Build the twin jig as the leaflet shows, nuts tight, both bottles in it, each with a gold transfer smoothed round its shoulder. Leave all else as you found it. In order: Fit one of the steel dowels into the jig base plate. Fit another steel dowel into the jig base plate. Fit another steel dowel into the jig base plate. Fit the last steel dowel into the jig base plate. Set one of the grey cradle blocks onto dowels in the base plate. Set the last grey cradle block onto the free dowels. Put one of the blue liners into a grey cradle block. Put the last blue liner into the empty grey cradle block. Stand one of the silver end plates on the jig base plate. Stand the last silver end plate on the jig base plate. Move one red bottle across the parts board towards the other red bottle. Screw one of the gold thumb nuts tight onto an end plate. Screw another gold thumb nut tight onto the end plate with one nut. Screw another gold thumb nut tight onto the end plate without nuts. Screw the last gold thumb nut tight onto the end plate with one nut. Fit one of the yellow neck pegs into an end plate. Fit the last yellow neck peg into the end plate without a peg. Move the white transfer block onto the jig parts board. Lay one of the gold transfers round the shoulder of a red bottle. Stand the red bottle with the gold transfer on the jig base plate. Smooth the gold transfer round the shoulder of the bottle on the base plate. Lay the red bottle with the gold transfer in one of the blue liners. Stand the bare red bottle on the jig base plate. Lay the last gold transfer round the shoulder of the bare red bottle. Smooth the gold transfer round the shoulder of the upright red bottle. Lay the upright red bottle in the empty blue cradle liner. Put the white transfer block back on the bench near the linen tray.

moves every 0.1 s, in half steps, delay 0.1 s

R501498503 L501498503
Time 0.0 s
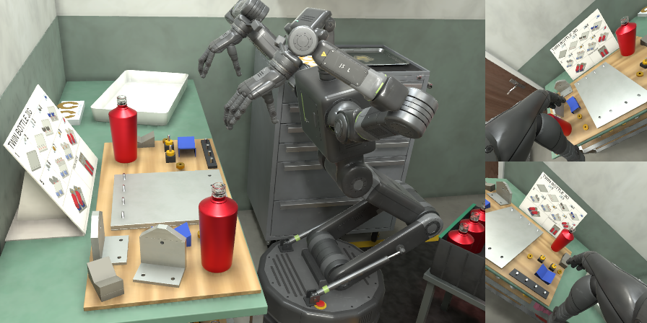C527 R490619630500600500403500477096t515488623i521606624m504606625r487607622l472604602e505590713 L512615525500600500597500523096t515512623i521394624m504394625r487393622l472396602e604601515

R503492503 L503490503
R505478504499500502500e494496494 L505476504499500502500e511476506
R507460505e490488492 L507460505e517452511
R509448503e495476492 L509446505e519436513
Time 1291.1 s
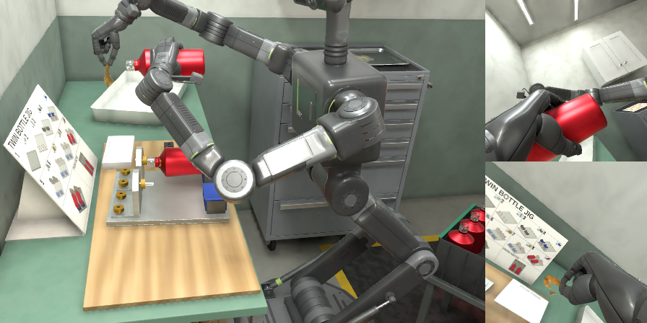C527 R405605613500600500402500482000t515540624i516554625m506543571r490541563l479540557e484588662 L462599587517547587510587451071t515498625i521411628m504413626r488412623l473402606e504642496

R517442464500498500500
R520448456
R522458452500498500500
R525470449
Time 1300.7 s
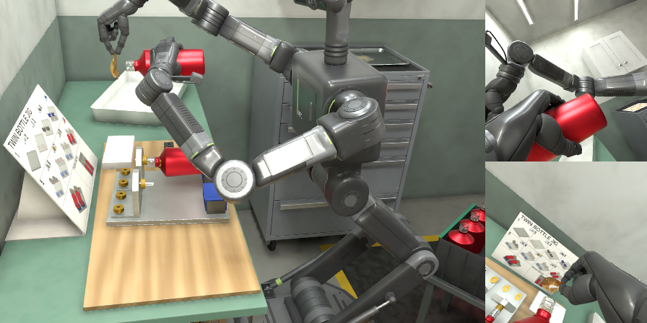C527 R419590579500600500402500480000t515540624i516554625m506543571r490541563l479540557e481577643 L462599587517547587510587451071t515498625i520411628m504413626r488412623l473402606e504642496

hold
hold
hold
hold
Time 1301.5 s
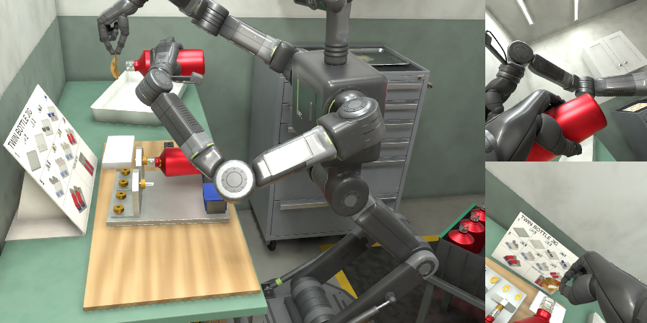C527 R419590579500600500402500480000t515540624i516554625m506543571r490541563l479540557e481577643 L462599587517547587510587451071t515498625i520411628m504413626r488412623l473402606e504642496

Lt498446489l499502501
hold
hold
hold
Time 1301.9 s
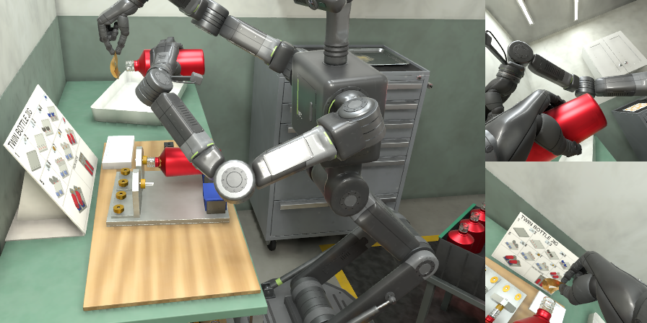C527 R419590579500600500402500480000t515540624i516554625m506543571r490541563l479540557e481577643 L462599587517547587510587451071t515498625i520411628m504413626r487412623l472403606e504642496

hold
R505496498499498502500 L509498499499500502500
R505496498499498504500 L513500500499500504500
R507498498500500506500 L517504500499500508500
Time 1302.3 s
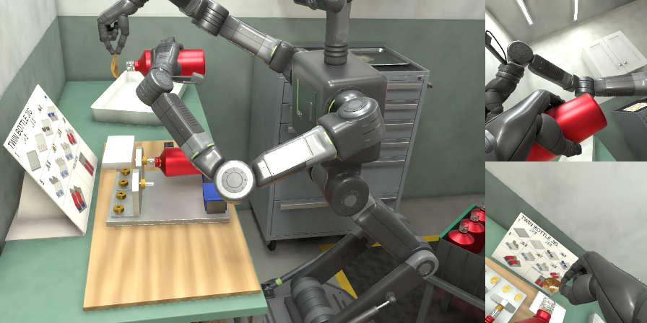C527 R419590579499600500402499479000t515540624i516554625m506543571r490541563l479540557e481578644 L462600587517548586510586451071t515498625i520411628m504413626r487412623l472403606e504642495

R509498499499500508500 L517506500498500510500
R508498501498500512500 L515512499498500512500
R508496501497500514500 L515518501497500514500
R511498500496500516500 L515522501496500516500
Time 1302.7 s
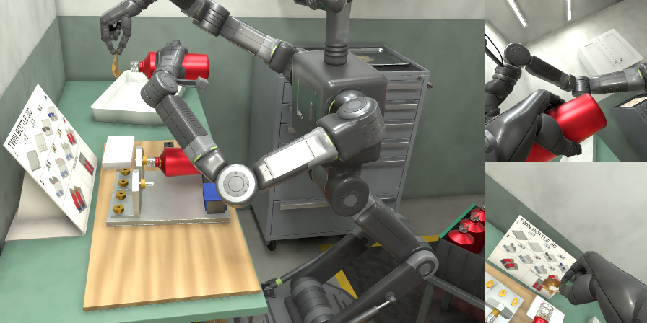C527 R420590579491600498403491479000t515540624i516554625m506543571r490541563l479540557e481579648 L465603588513550586503586449071t515498625i520411628m504413626r487412623l472403606e506645495

R513498498496500518500 L513526500495500519500
R513498500495500519500 L510528497497500520500i500519500l501502501
R513498500497500520500 L505528498497500520500
R513500500497500520500e508508526 L501528496494500521500
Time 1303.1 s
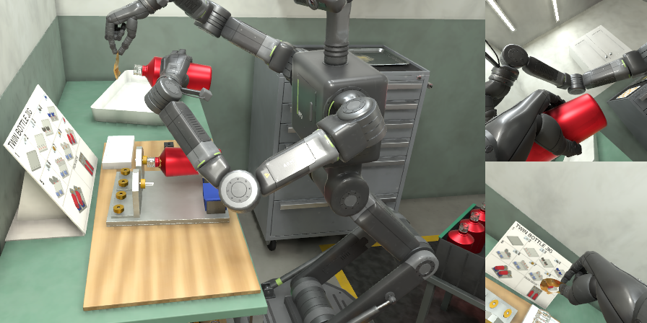C527 R421590579477597495405477480000t515540624i516554625m506543571r490541563l479540557e482581654 L466610588505553584492585447071t515498625i521411628m504413626r487412623l472403606e508648495

R513502500495500519500e509506527 L499528496494502521500
R513500500496500518500 L495526496495500519500
R513500500496500518500 L495524496498500518500
R511500500496500516500 L495520496496500518500
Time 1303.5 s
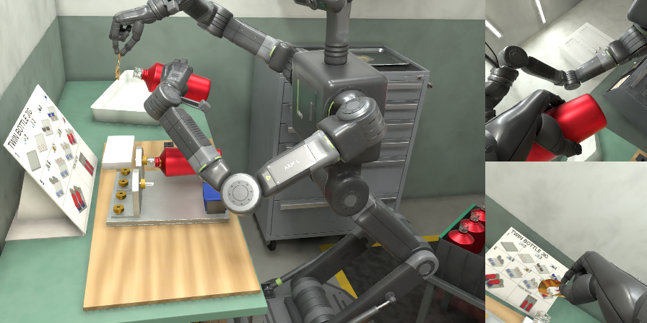C527 R423590580464593492409463481000t515540624i516554625m506543571r490541563l479540557e484583659 L465617588498556583480581445071t515498625i521411628m504413626r488412623l473402606e509650495

R509500499497500514500 L495518496496500516500
R509500499498500512500 L495514496497500514500
R509500499498500510500 L498510495498500512500
R507498498499500508500 L499504496
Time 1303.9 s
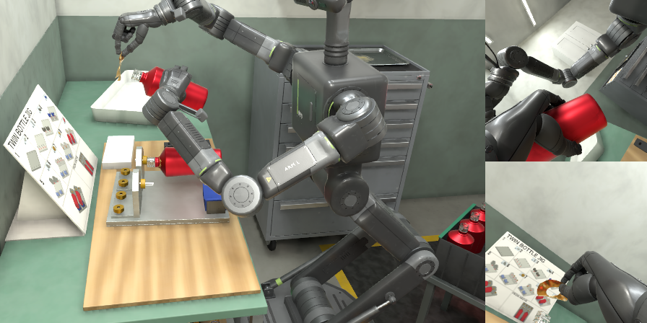C527 R424591580456589491413455482000t515540624i516554625m506543571r490541563l479540557e485585662 L463621587492558581472577443071t515498625i521411628m504413626r488412623l473402606e509651495

L501500496499500504500
L501498498499500504500
hold
hold
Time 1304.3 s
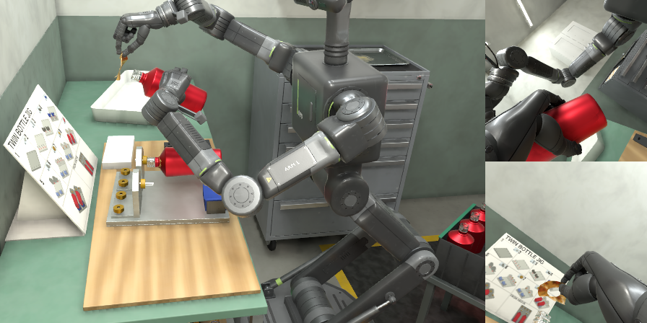C527 R424591580454588490414453482000t515540624i516554625m506543571r490541563l479540557e485585662 L462622587491558581470576442071t515498625i521411628m504413626r488412623l473402606e509651495

hold
hold
hold
hold
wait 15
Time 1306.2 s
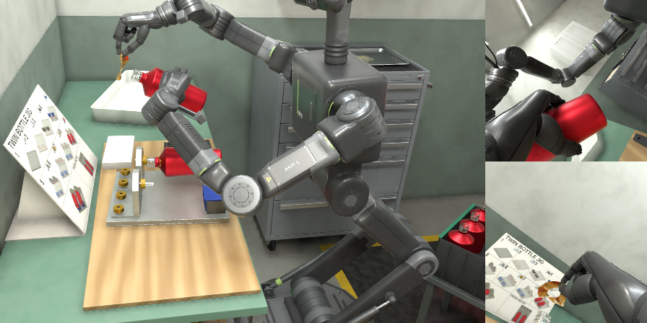C527 R424591580454588490414453482000t515540624i516554625m506543571r490541563l479540557e485585662 L462622587491558581470576442071t515498625i521411628m504413626r488412623l473402606e509651495

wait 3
Lt497445489
hold
L501494496
L496488499502498501500
L492480499504496501500
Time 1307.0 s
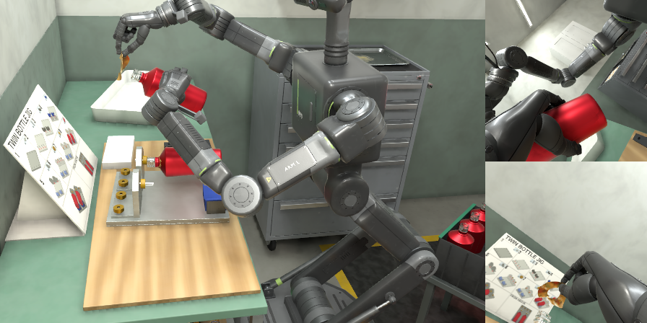C527 R424591580454588490414453482000t515540624i516554625m506543571r490541563l479540557e485585662 L462622587491558581471576442071t515498625i521411628m504413626r488412623l473402606e509651496

L489478500502496501500
L488482498502496501500e492486499
L489486496
L491488495
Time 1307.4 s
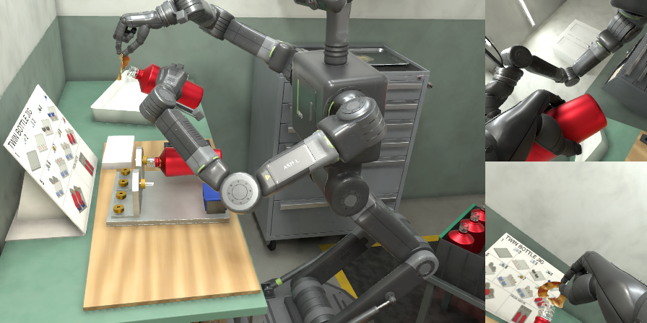C527 R424591580454588490414453482000t515540624i516554625m506543571r490541563l479540557e485585662 L459619588489556582472577443071t515498625i521411628m504413626r488412623l473402606e508649496

L493486495
L493488495
hold
hold
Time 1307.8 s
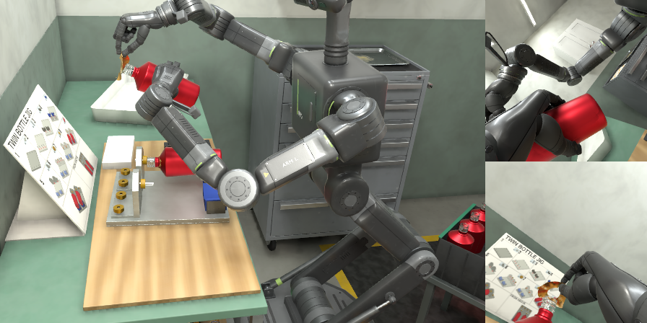C527 R424591580454588490414453482000t515540624i516554625m506543571r490541563l479540557e485585662 L457618587489556582472577443071t515498625i521411628m504413626r488412623l473402606e507647497

L503494497
hold
hold
hold
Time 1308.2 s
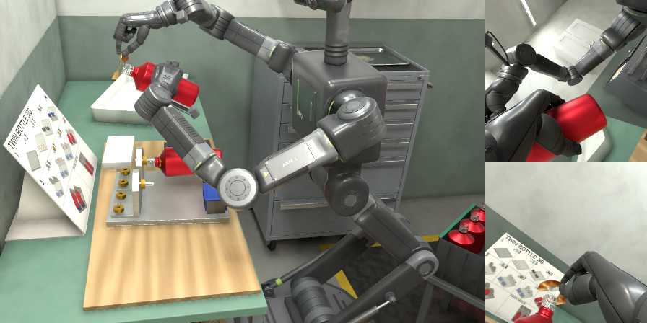C527 R424591580454588490414453482000t515540624i516554625m506543571r490541563l479540557e485585662 L457617587489556582472577443071t515498625i521411628m504413626r488412623l473402606e507647497

hold
hold
L501492496
L499492496
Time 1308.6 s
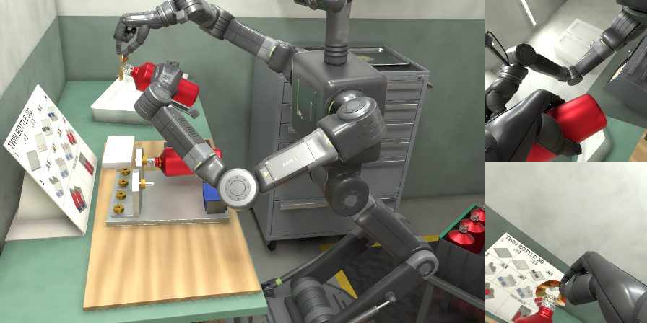C527 R424591580454588490414453482000t515540624i516554625m506543571r490541563l479540557e485585662 L457617587489556582472577443071t515498625i521411628m504413626r488412623l473402606e507647497

L499490497
hold
L501494498
L499496497
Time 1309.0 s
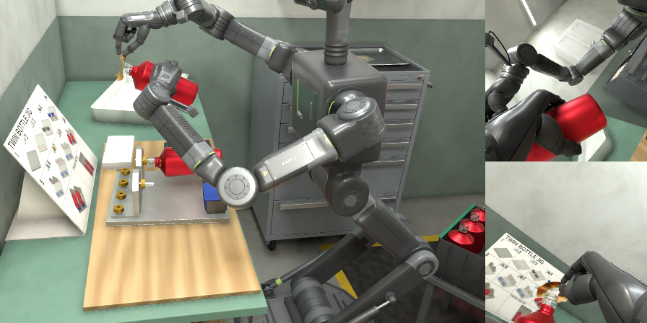C527 R424591580454588490414453482000t515540624i516554625m506543571r490541563l479540557e485585662 L456617587489556582472577443071t515498625i521411628m504413626r488412623l473402606e506647497

L499496497
L500494494
L501494492
L501492492
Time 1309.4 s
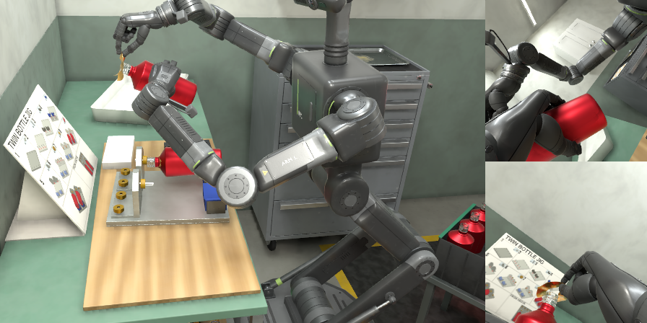C527 R424591580454588490414453482000t515540624i516554625m506543571r490541563l479540557e485585662 L455617586489556582472577443071t515498625i521411628m504413626r488412623l473402606e506646497

L502490494
L503490497
L502490501
L499490502
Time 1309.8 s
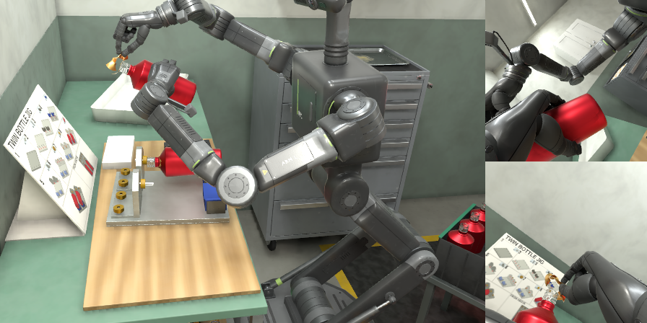C527 R424591580454588490414453482000t515540624i516554625m506543571r490541563l479540557e485585662 L455616586489556582472577443071t515498625i521411628m504413626r488412623l473402606e506646497

L499492502
L498494499
L499496497
L499496497
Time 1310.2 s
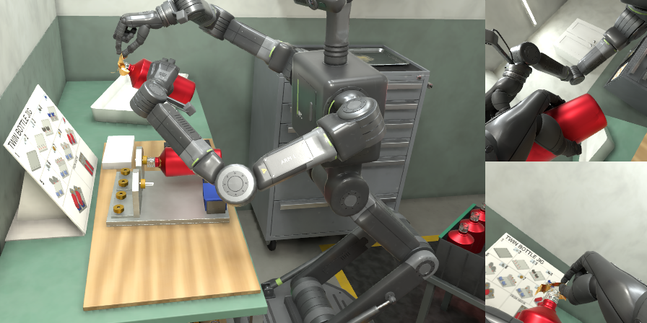C527 R424591580454588490414453482000t515540624i516554625m506543571r490541563l479540557e485585662 L454616587489556582472577443071t515498625i521411628m504413626r488412623l473402606e505645498

L499496496
L500494494
L500492494
L501490496
